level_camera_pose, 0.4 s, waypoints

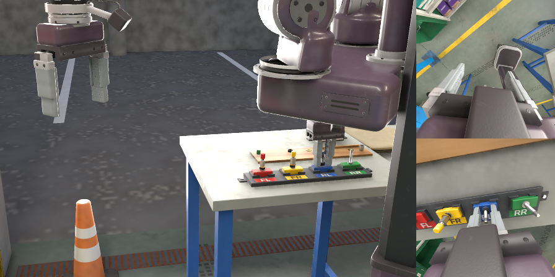R 334 519 1314, 1 100 1, 97 -1 25, 24. L -208 205 768, 0 100 0, 53 0 85, 94. Base. Camera 562, 0 33 94, 100 -1 0
R583630579501600501597499525024 L448551442500600500553500585094 B500500500

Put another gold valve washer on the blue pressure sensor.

R583621581501600501599499516024
